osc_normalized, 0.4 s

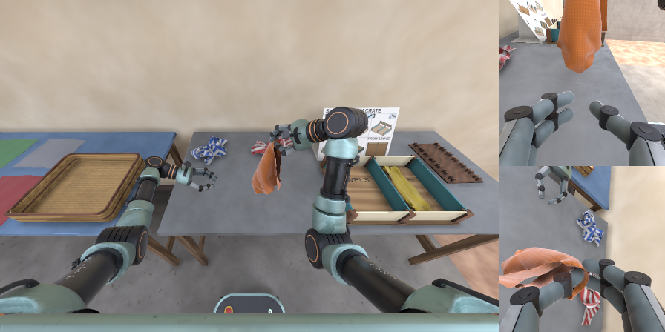R 575 -90 361, 51 54 -66, 71 17 69, 0, tips 0 -6 142, 12 8 144, -12 10 145. L 571 167 136, -1 -91 -41, -100 0 0, 19, tips 0 18 146, 12 -18 146, -12 -18 147. Base. Head 0 48. Camera 131 0 733, 67 0 -74, 0 -100 0

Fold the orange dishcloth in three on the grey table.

[0.010, 0.016, 0.000, 0.154, 0.165, -0.167, 1.00, 0.000, 0.000, 0.000, 0.000, 0.000, 0.000, 0.000, 0.000, 0.000, 0.000, 0.000, 0.000, 0.000, 0.000, 0.000, 0.71, 0.000, 0.000, 0.000, 0.000, 0.000, 0.000, 0.000, 0.000, 0.000, 0.000, 0.000, 0.000, 0.000, 0.000]
